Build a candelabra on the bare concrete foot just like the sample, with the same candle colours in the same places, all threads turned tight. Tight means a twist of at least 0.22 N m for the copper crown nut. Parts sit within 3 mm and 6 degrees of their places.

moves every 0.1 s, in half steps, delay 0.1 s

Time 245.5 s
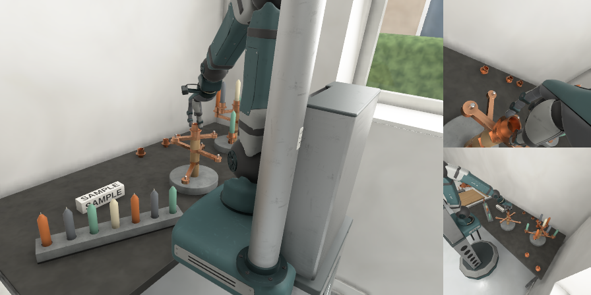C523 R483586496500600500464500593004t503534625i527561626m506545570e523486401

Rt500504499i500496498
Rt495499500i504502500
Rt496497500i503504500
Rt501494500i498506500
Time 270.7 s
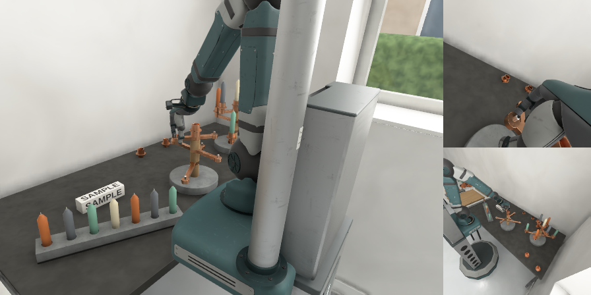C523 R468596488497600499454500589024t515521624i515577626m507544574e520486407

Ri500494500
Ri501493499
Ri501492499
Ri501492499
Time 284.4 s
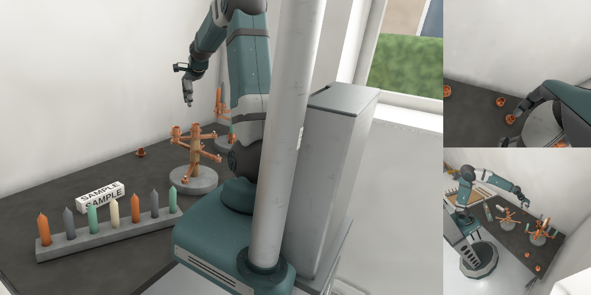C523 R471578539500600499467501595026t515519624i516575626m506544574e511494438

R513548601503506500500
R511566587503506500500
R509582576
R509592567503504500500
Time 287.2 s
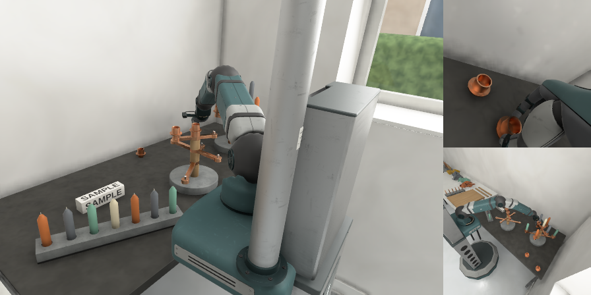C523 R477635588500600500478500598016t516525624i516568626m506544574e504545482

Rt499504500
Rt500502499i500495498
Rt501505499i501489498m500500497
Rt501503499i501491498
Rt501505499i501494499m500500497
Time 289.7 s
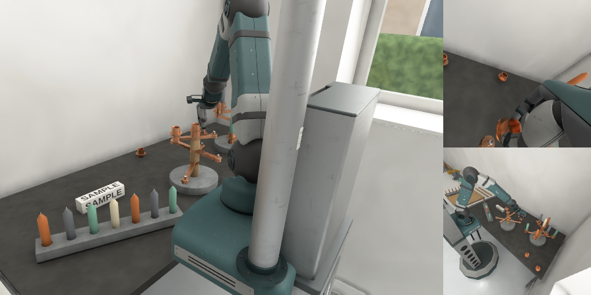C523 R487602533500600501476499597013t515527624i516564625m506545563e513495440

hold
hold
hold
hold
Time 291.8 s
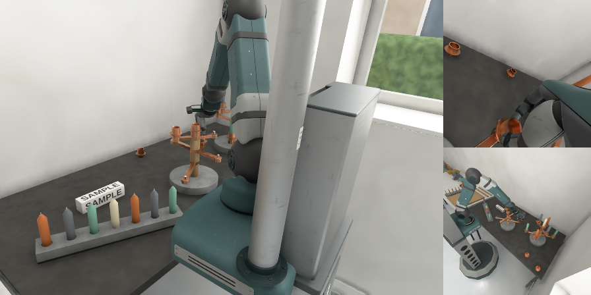C523 R486611531504600501471500596013t515527624i516564625m506545563e512496443

hold
hold
Rt501509498i500492498
R500498500t500503499i500497499
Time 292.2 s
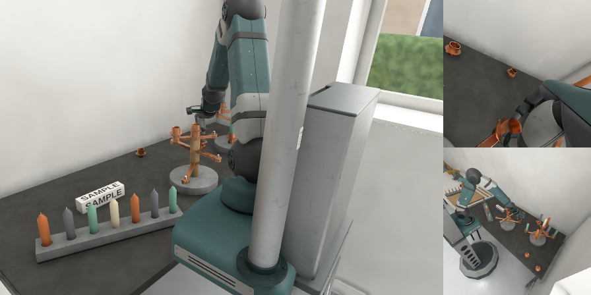C523 R486611531504600501471500596013t515527624i516564625m506545563e512497443

R500496500t500499500i500501500
Rt500497500i501503500
R500494500t500495500i501505500
R499490501t500492500i500510500m500499505
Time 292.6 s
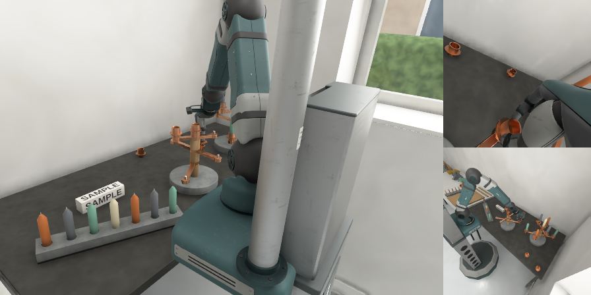C523 R486611531504600501470500596015t515525624i516565626m506545563e512496443

R491472516500502503500t500495500i499508500m500499506
R481456536498506504500i499504500m500500507
R467452562497508508500m500500506
R456460580497512511500m500500505
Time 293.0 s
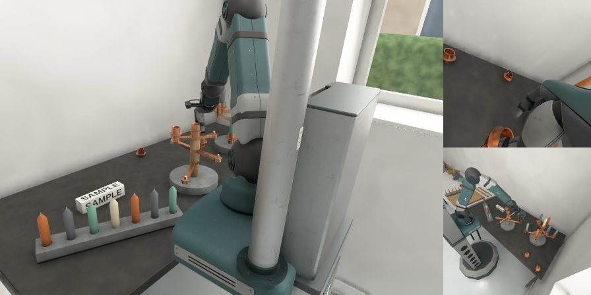C523 R485607533502600501472500596025t515519624i516574626m506544568e512496442

R450472591498514513500
R448482595499516514500m500500502
R447494596499516514500
R448508595499514514500
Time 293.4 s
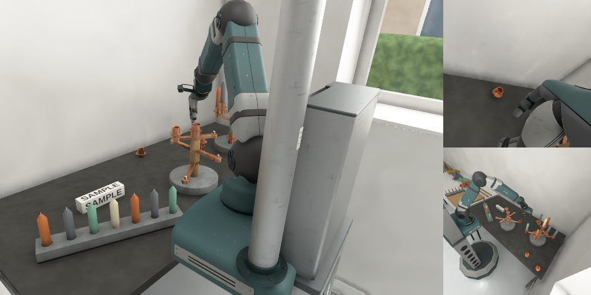C523 R474599553493600498481501598025t515519624i515574626m506544573e508503452

R451530589501514513500
R455552581501514513500
R459572571501512510500
R467582562501510510500
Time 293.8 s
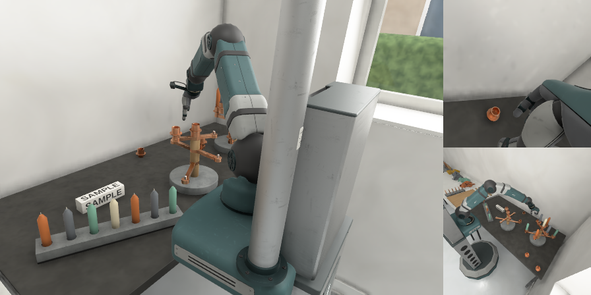C523 R464604572484599498492501600025t515519624i515574626m506544574e502518467

R472582552502508509500
R478576544501506507500
R481564536503506506500
R484550527503504506500
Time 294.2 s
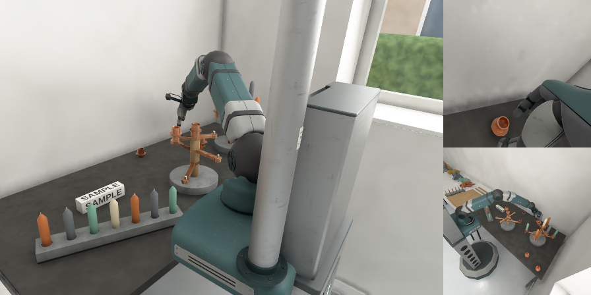C523 R457620583478598498497501600025t515519624i515574626m506544574e498536477

R492528515
hold
hold
R500500500500500500500
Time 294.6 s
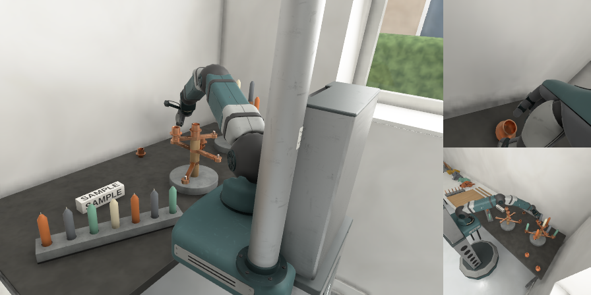C523 R455627587476597500499500600025t515519624i515574626m506544574e497544480

hold
hold
R501516510
R500532518
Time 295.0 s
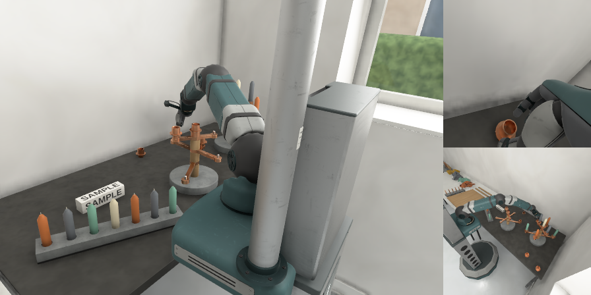C523 R455627587476597500499500600025t515519624i515574626m506544574e497545480

R501540516
R500530506
R500516500
hold
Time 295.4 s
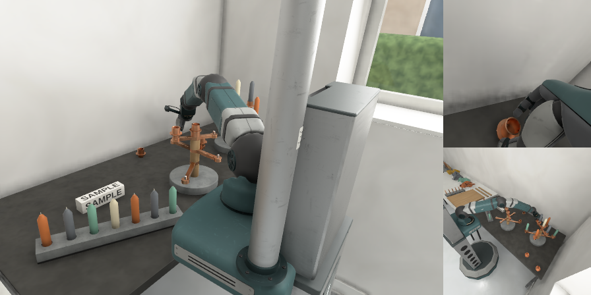C523 R455633590476597500500500600025t515519624i515574626m506544574e497552482

hold
Rt500504500i500495500
hold
Rt500504501i500495500
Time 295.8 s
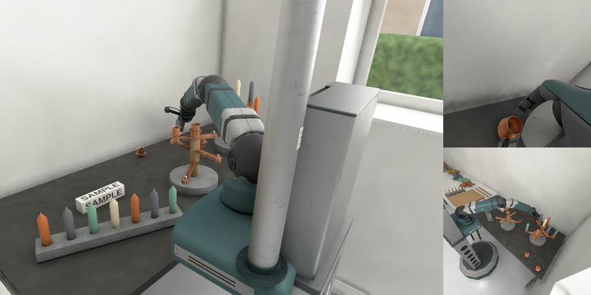C523 R455635590476597500500500600024t515519624i515574626m506544574e497553482

Rt500503501i500494500
Rt500504500i500494500
Rt500506500i500499500
Rt500506500
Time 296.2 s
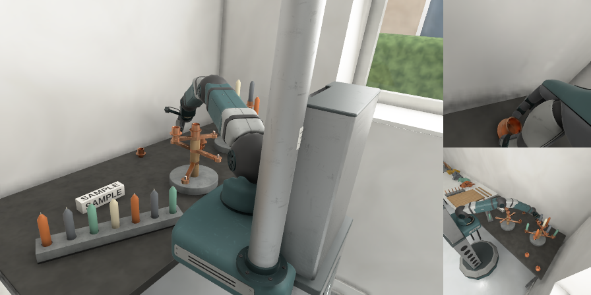C523 R455635590476597500500500600016t515524625i515567626m506544574e497553482

Rt500501500i500498500
Rt500504498i500492498
Rt500507498i501487497m500500497
Rt501511497i502486496
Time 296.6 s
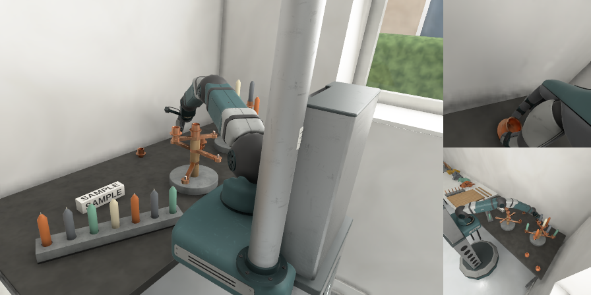C523 R455635590476597500500500600013t515527625i515566626m506544574e497553482

Rt501512497i502488497m500500497
Rm500500497
Rm500500497
Rm500500497
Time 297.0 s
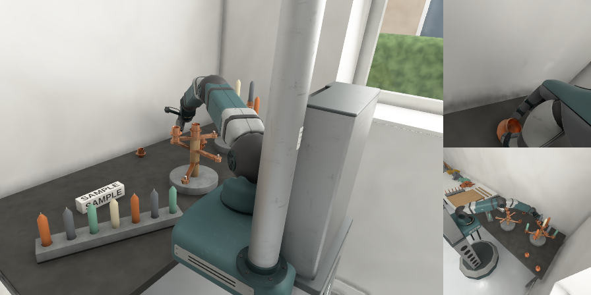C523 R455635590476597500500500600012t515527624i516564625m506544571e497553482

R502496496
R504476480m500500497
R505456461
R506444435
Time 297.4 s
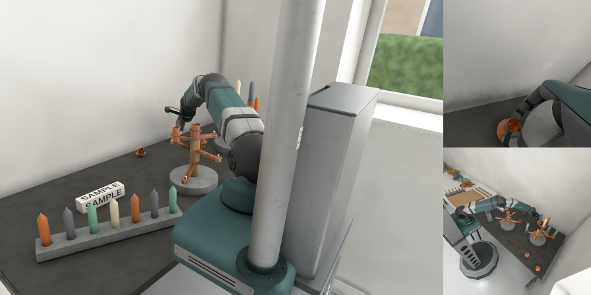C523 R455633588476597500500500600012t515527624i516564625m506544567e497549481

R510448416500498500500m500500497
R511450407500496500500
R511452404499496499500
R509452406
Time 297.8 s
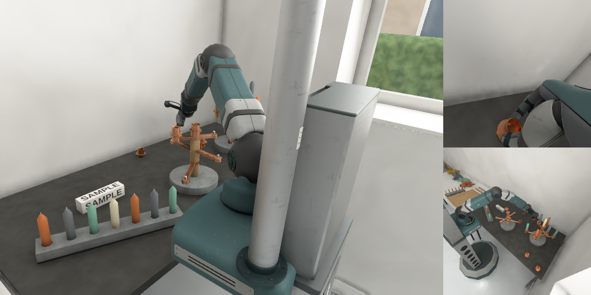C523 R457622572475597501498499600012t515527624i516564625m506544564e499527472

R511452407497496500500
R511452404
R511452404499496499500
R509452406499494499500
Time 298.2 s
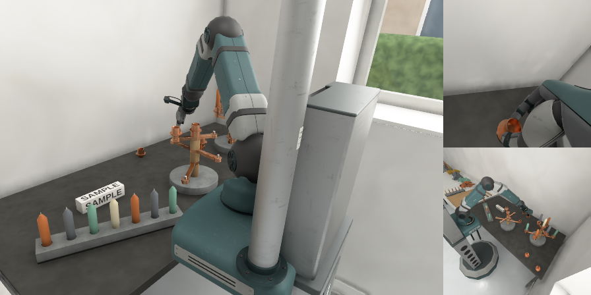C523 R460613552475597500496499600012t515527624i516564625m506544563e502509458

R508452407
R509454408497496500500
R509456411497494500500
R507460421499494499500
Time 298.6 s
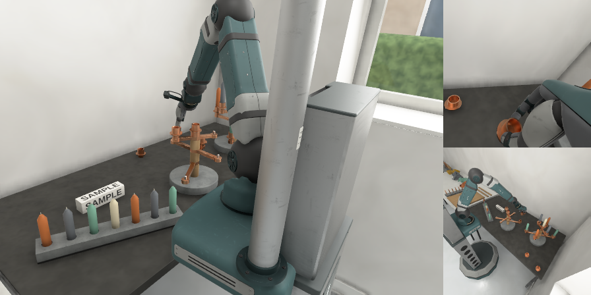C523 R462603533475597499493499600012t515527624i516564625m506544563e506497442

R505466434
R503472446497496500500
R502478458
R500486476
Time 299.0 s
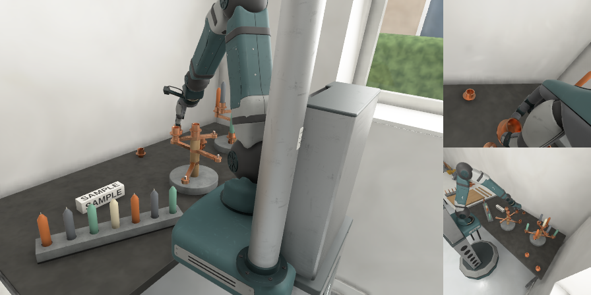C523 R464596520476597498490499599012t515527624i516564625m506544563e511490428

hold
hold
hold
hold
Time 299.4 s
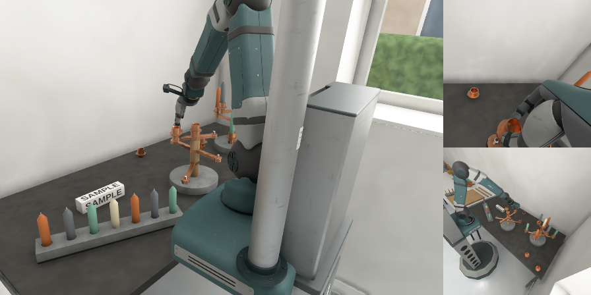C523 R464594515476597497489500599012t515527624i516564625m506544563e512489425

R497500497501498499500
R495502494500496497500
R493502493500494497500
R493502493500494497500
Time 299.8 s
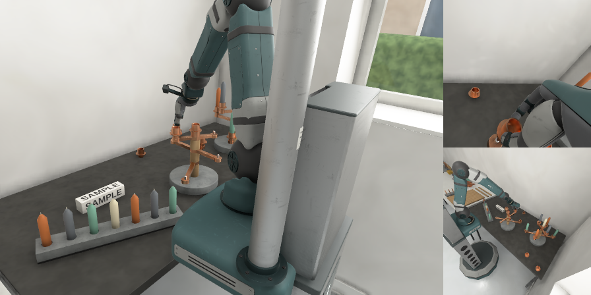C523 R463594515477597497487500599012t515527624i516564625m506544563e512489425

R493502493500494497500
R493502493
R495504494501496499500
R495508494501496499500
